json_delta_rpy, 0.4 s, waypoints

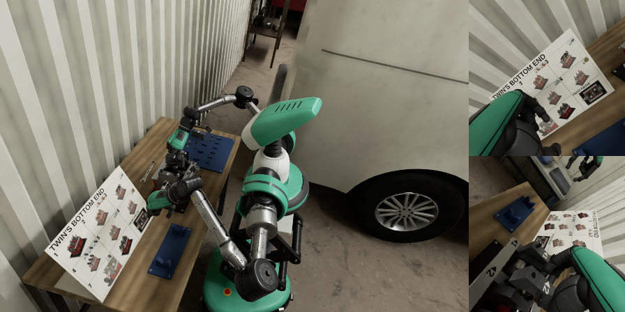R 479 -36 213, 25 0 -97, 0 100 0, 16, tips 16 32 124, 24 63 125, 6 63 125, -10 42 56, -22 42 51. L 381 340 282, -1 1 -100, -100 1 1, 22, tips 15 -21 124, 15 -73 125, 6 -43 74, -10 -40 66, -21 -39 60. Base. Camera 96 935 1112, 9 -77 -63, -96 -23 14

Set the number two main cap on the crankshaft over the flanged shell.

{"right": {"position": {"x": 0.0, "y": 0.3, "z": -7.6}, "grip": 0.01, "thumb": {"thumb_x": 2.8, "thumb_y": 27.0, "thumb_z": -11.7}, "index": {"index_x": -2.8, "index_y": -15.8, "index_z": -5.8}, "middle": {"middle_x": -0.7, "middle_y": -13.8, "middle_z": -6.8}, "ring": {"ring_x": -0.2, "ring_y": 0.2, "ring_z": -0.1}, "little": {"little_x": 0.4, "little_y": 0.0, "little_z": -0.1}}, "left": {"position": {"x": -0.5, "y": 0.0, "z": 0.2}, "thumb": {"thumb_x": 0.1, "thumb_y": 0.0, "thumb_z": 0.0}, "index": {"index_x": -0.1, "index_y": -0.4, "index_z": 0.0}, "middle": {"middle_x": -0.2, "middle_y": -0.2, "middle_z": -0.6}, "ring": {"ring_x": -0.1, "ring_y": 0.1, "ring_z": -0.1}, "little": {"little_x": 0.3, "little_y": 0.0, "little_z": 0.0}}, "base": {"forward": -0.1, "left": 0.0, "turn_left": 0.0}}
